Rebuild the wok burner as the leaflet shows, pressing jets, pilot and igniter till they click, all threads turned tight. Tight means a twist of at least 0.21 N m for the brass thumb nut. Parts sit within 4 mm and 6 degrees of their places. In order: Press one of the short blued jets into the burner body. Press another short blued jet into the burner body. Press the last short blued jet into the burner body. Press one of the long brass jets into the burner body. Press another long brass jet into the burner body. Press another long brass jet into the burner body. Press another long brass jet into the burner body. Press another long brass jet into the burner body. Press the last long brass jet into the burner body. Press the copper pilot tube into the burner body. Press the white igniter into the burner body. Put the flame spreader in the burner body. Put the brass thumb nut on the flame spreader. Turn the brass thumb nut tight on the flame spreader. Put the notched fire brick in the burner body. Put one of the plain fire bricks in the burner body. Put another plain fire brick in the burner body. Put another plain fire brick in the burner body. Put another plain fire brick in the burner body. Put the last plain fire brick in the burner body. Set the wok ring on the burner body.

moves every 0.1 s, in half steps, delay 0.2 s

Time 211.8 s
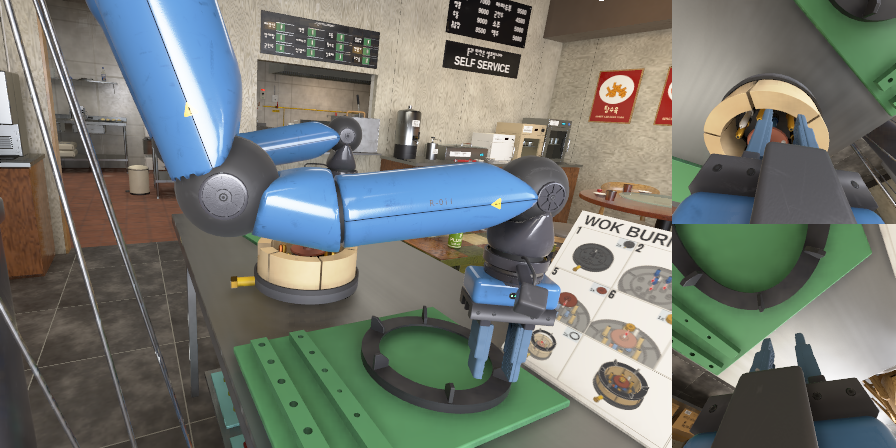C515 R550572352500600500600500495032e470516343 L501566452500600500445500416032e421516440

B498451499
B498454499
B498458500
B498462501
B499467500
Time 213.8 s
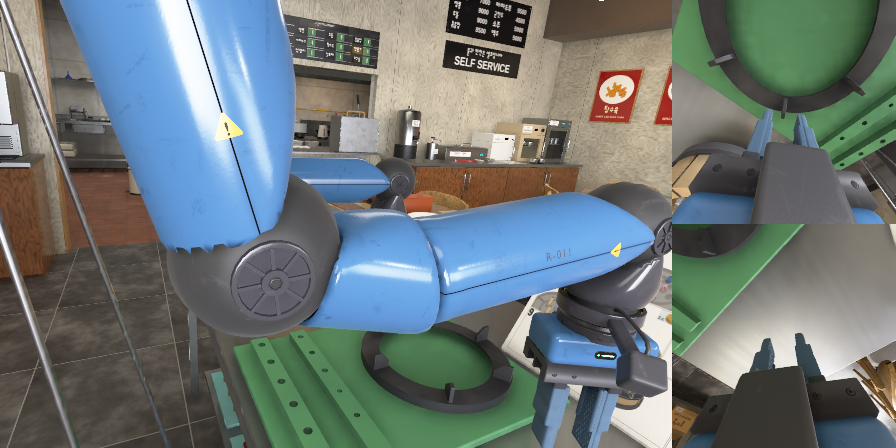C515 R557575335500600500600500494032e484517304 L520582411500600500445500416032e441516397

R449522606
R452522601
R464522575
R478520546
R488512522
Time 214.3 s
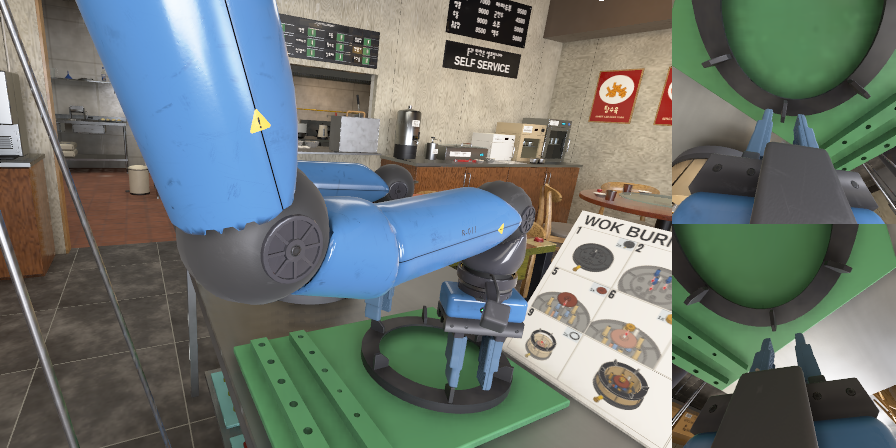C515 R543581364500600499600500495032e482516312 L520584411500600500445500416032e441516396

hold
hold
hold
hold
R503514500 L500514500
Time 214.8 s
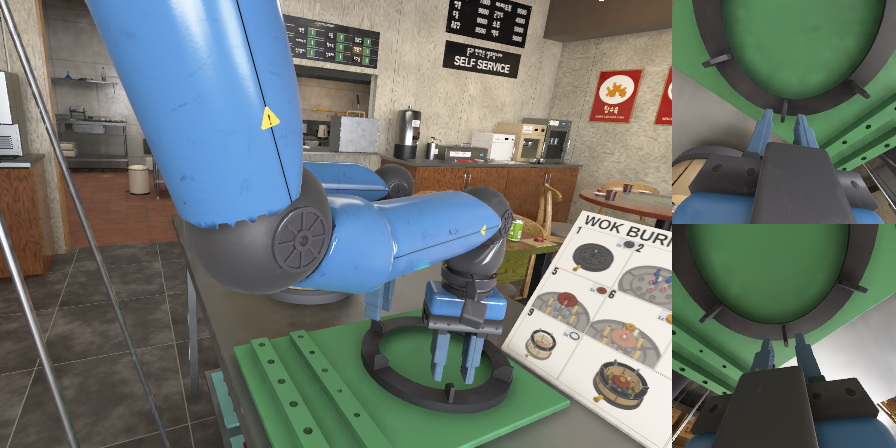C515 R541583368500600500600500494032e483516314 L520584411500600500445500416032e441516396

R503528500 L500528500499500501500
R501532499 L501532499
R501528499500502500468 L501528499500500500468
R501520499 L499520499
R499510499 L500508500
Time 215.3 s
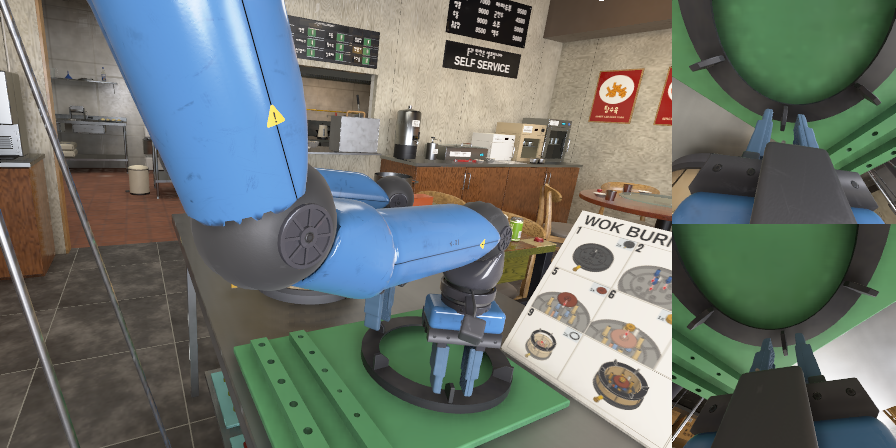C515 R542589368500600500600500494032e484515315 L520589411499600500445499416032e443515397

L500502500
hold
hold
hold
hold
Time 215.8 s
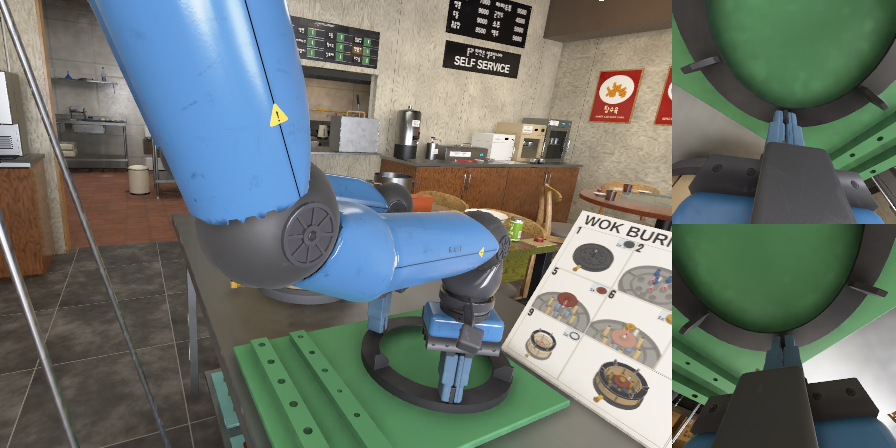C515 R542591368500600500600500494006e484515315 L520591411500600500445500416006e443515397

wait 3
R500480500 L500480500
R500460500 L500460500
R503434500 L501436501
R500420500 L499422499
R500414500 L497414500
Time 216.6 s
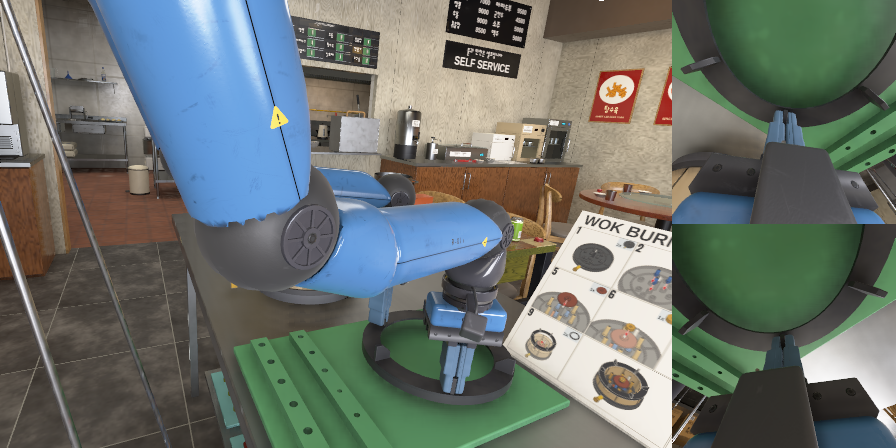C515 R542586368499600499600501494006e484516315 L520586411499600499445499416006e443515397

R499410501 L497414500
R496418498 L497420500499502499500
R490432495500502497500 L492434497
R464456485501506499500 L472458488500506497500
R434478471501512499500 L450478479500512497500
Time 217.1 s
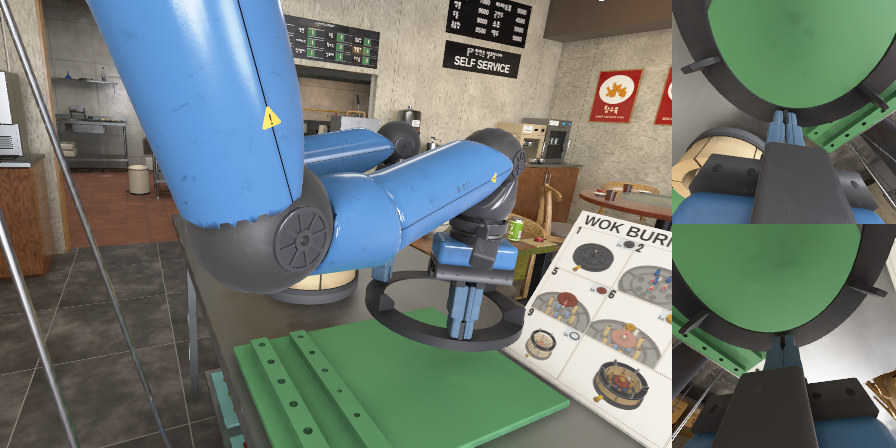C515 R541564367499600499600501493006e483516314 L519564410499600499445499417006e442515397

R411488461501516499500 L434488471501516499500
R406490459501516499500 L429490468501516499500
R422492467500512497500 L440494474499514499500
R448494477500510497500 L462496483499510499500
R476498489 L485498493
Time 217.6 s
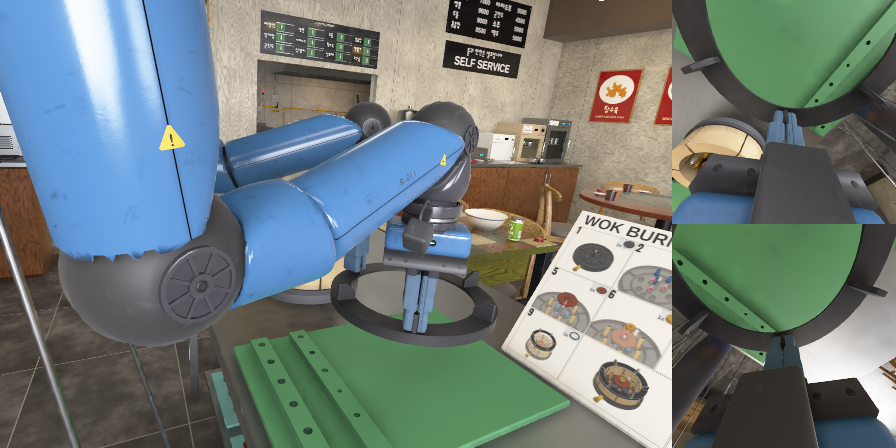C515 R521560359500600500598500482006e470519303 L505560404500600500435500424006e429519394

hold
L503498503
hold
hold
B500504500
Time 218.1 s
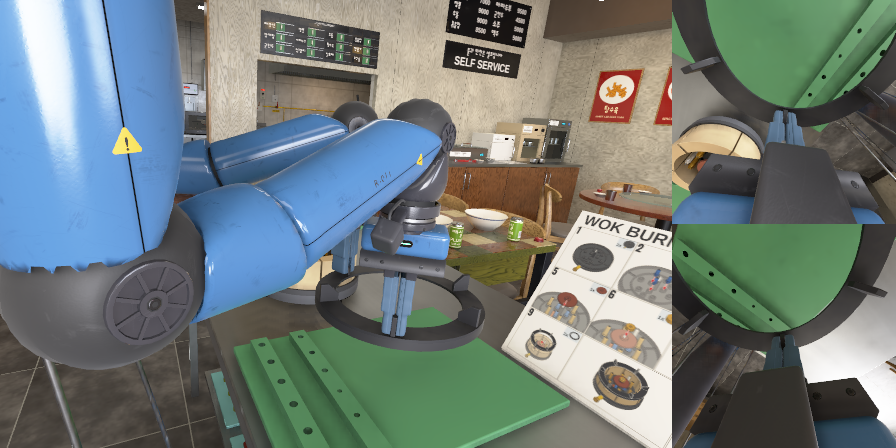C515 R517560357500600499598500479006e465520299 L502560403499600499433499426006e424519393

B500511500
B501520500
B501528500
L497498508 B502535501
B502541501
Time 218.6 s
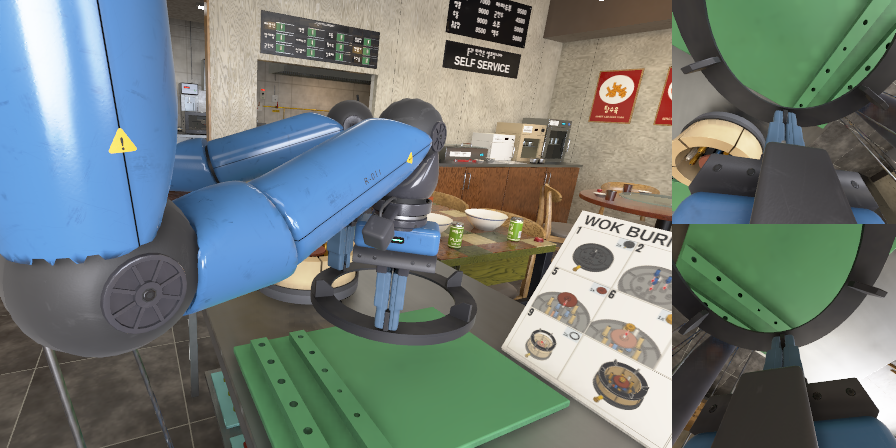C515 R514560361500600500598500479006e463520303 L499560407499600500433499426006e422519397

B502547500
B502552500
B503555500
B503557500
B503559501
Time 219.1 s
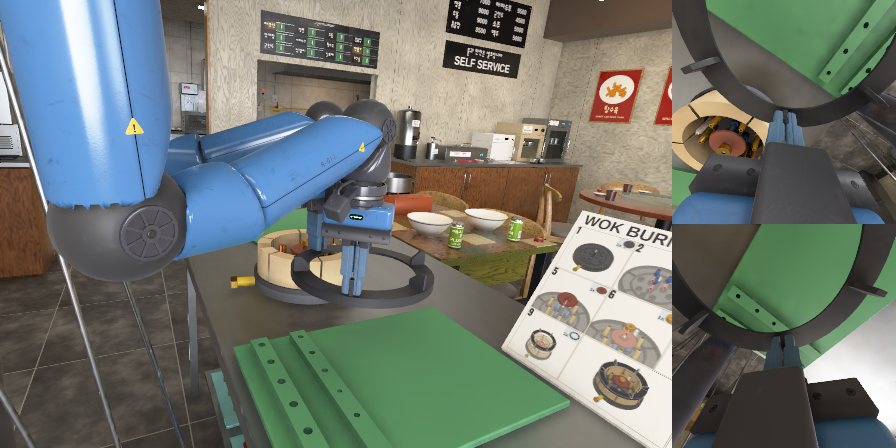C515 R504560385500600499598500479006e454520324 L489560431500600499433499425006e413519419

B503560501
B503558500
B502556500
B502553501
B502549500
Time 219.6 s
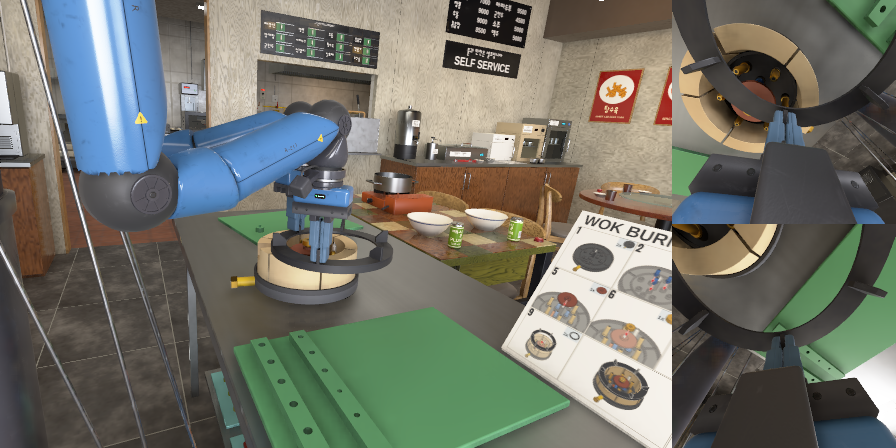C515 R490560415500600499598500480006e441520354 L475560461500600499433499425006e399519448

B502543500
B502537500
B502531501
B501523500
B500515500
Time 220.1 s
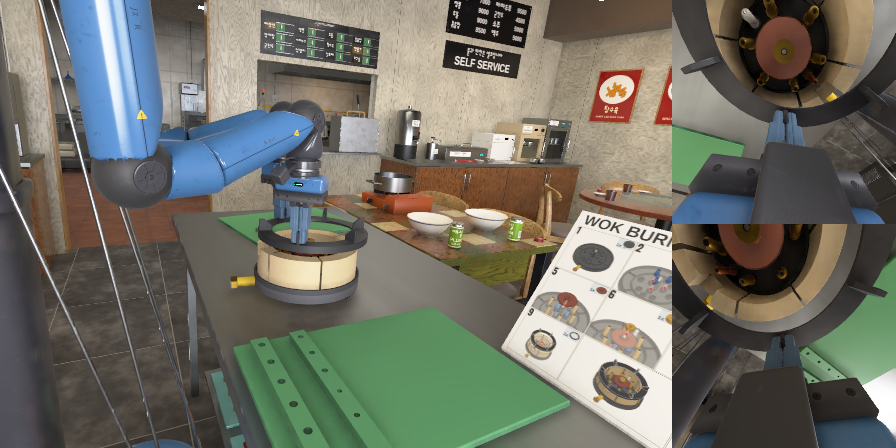C515 R480560438500600499598500480006e430520377 L465560483500600499433499425006e389519471

hold
hold
hold
hold
hold
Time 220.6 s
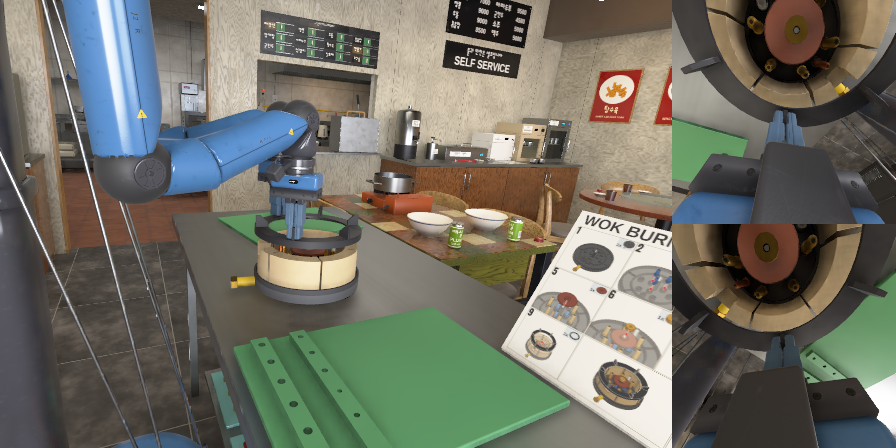C515 R478560442500600499598500480006e427520383 L463560488500600499433499425006e385519478

hold
hold
hold
hold
hold
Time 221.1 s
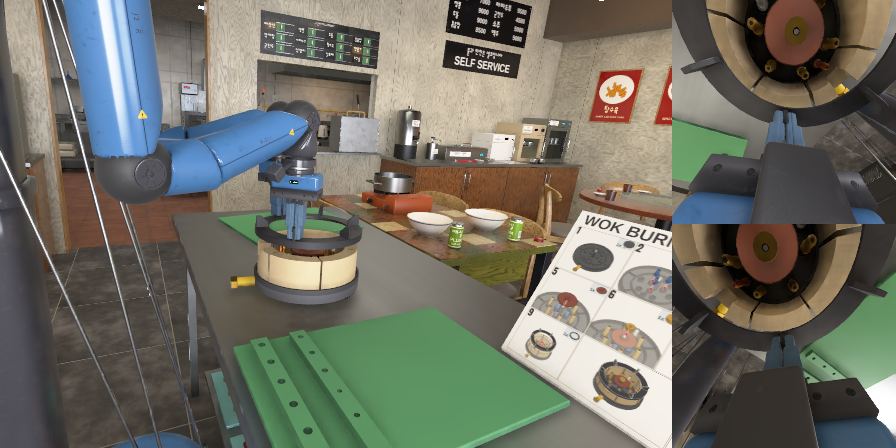C515 R478560442500600499598500480006e427520383 L463560488500600499433499425006e386519477

R499508501 L500508503
R496522507501502499500 L500522508501502499500
R496528507 L498528510
R497526506 L497526506
R499522501 L499522501
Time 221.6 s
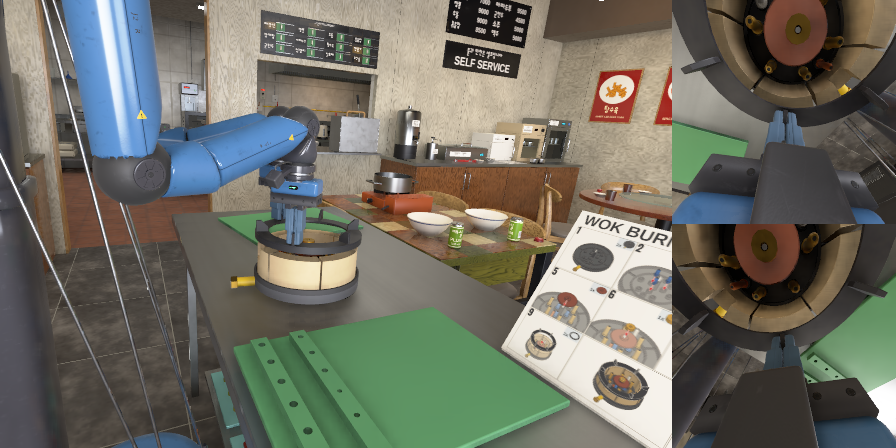C515 R478564443500600499598500479006e427520383 L463564489500600499433499426006e385520477

R499516499 L500516500
R499514499 L499512499
R499512499 L499512499
hold
hold
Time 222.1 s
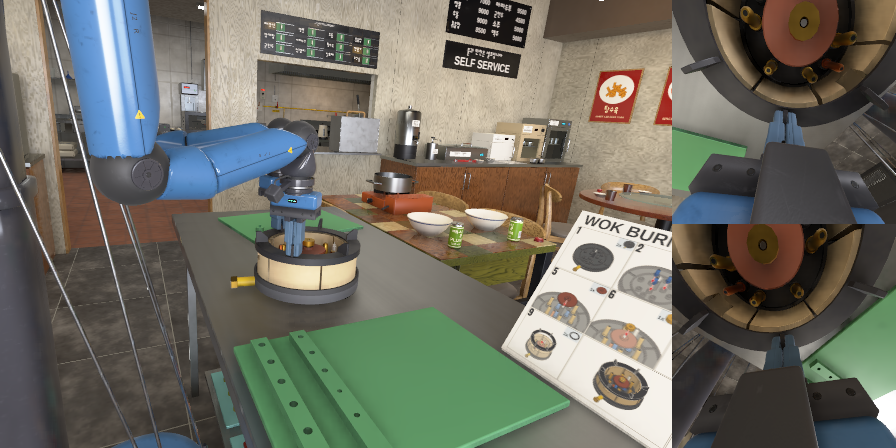C515 R477570443500600500598500479006e426520383 L463570489500600500433500426006e384520477

hold
hold
R499500499500500500518 L500502500500500500518
hold
hold
R500500500
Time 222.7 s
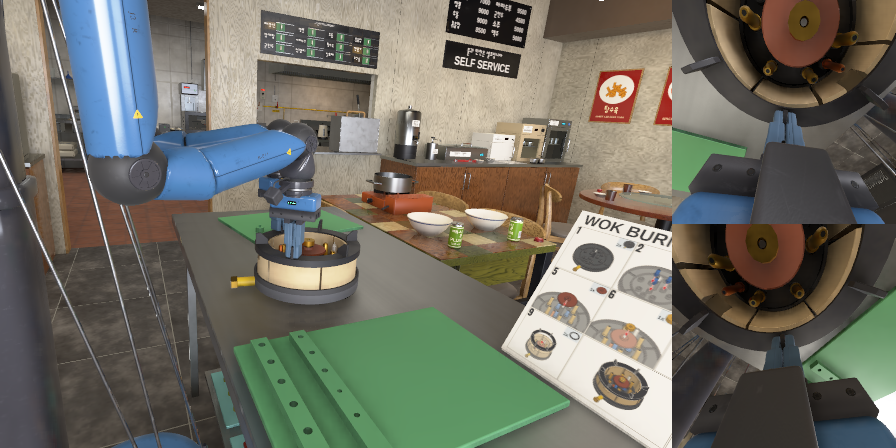C515 R477570443500600500598500479008e426520382 L463570489500600500433500426006e384520477

hold
hold
R500490500 L497490500
R499474499 L497474500
R495460483 L487460512
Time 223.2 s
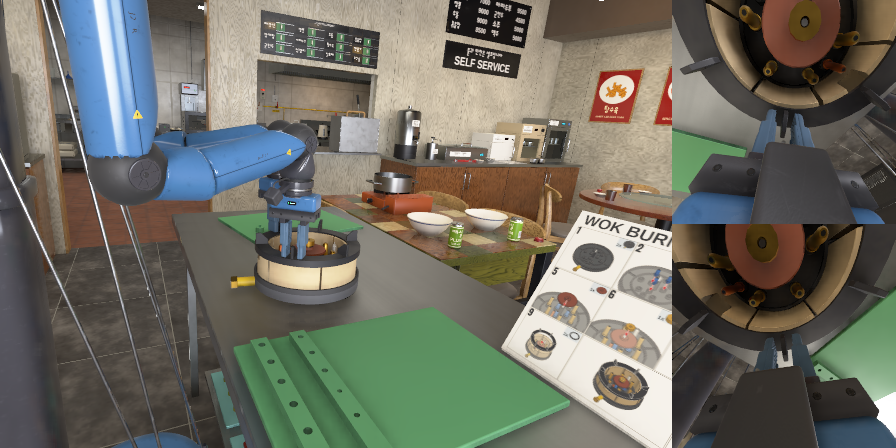C515 R477570443500600500598500479024e426520382 L463570489500600500433500426024e384520477

R490452454 L467452532
R484458427 L446456548
R477468412 L433466560
R477480417 L436478558
R485490440 L454488541
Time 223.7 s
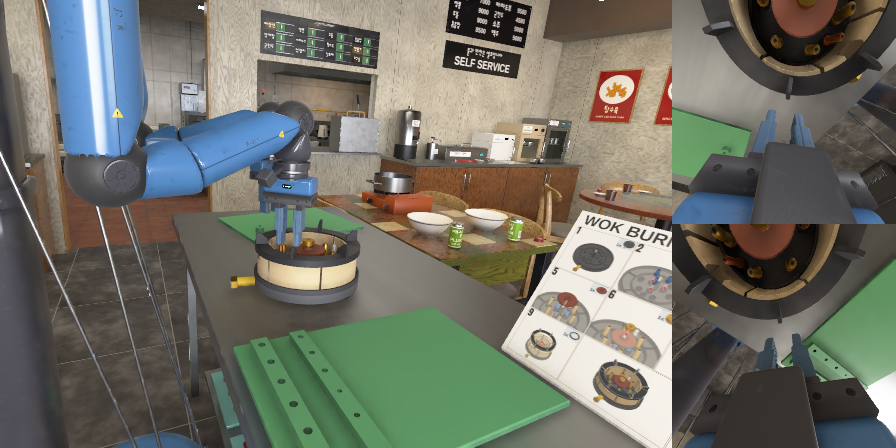C515 R475560432500600501598500479024e421520377 L454560497500600500433500426024e380520477

R494496464 L474496525
R498500486 L491500511
hold
hold
hold
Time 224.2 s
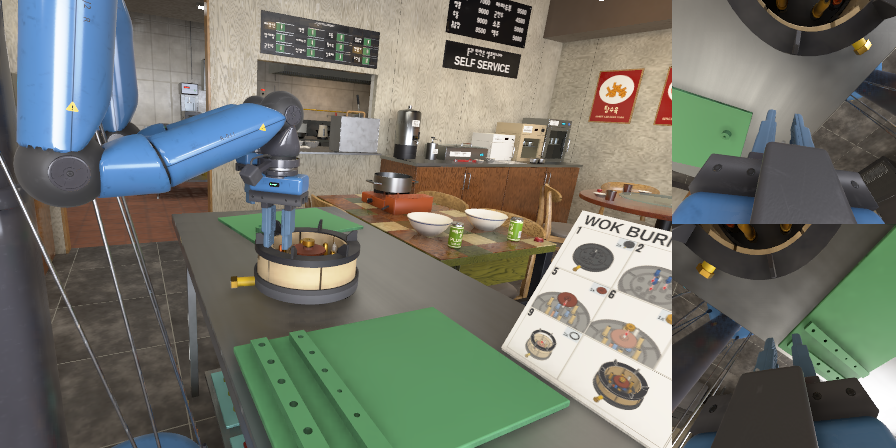C515 R472558420500600500598500479024e412519370 L445557505500600500433500426024e374520476

hold
hold
L497500500
hold
hold
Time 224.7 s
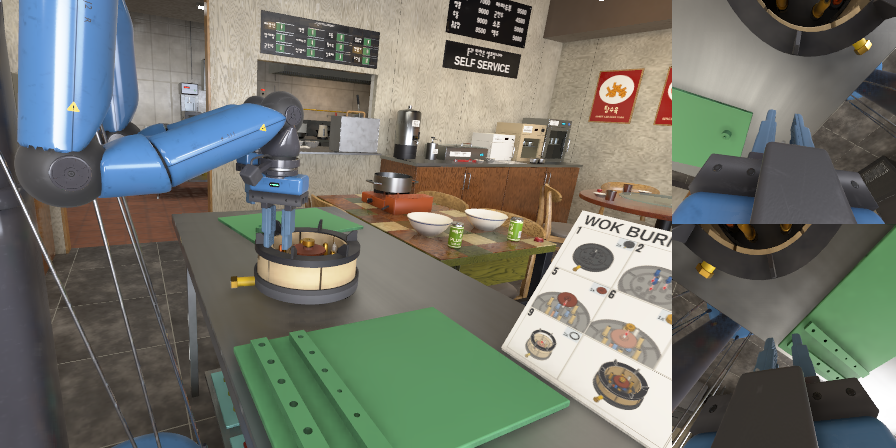C515 R472558420500600500598500479024e412519370 L445557505500600500433500426024e374520476

hold
L500498500
hold
hold
hold
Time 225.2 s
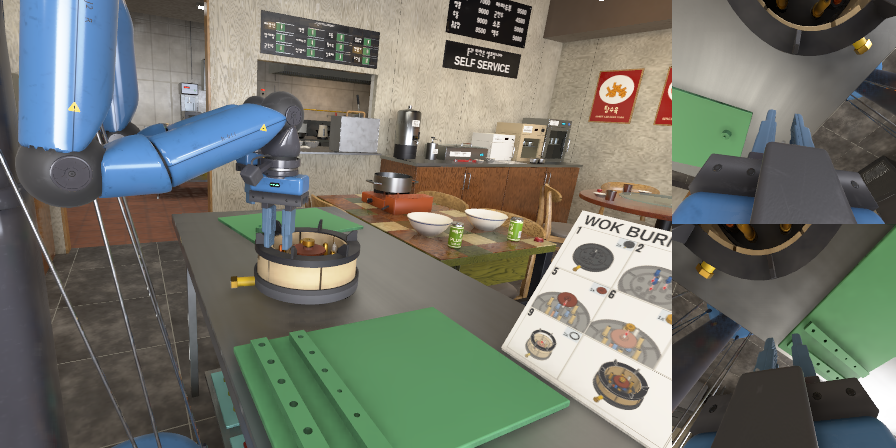C515 R472558420500600500598500479024e412519370 L445557505500600500433500426024e374520476

hold
hold
hold
hold
hold
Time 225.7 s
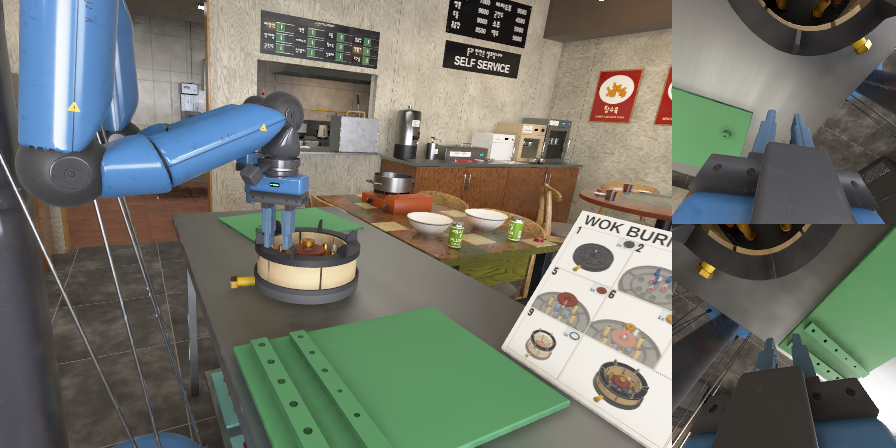C515 R472558420500600500598500479024e412519370 L445557505500600500433500426024e374520476

done
